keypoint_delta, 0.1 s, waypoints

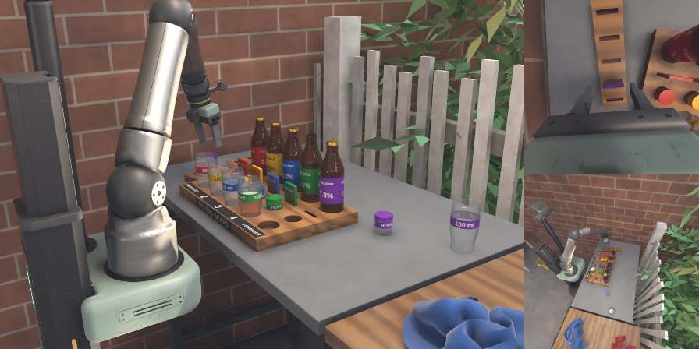R -170 408 1561, 15 98 15, 68 0 -73, 66. Base. Camera 522, -1 32 95, 100 3 0

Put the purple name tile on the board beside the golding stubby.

R500499500501501499500500499 B500501500
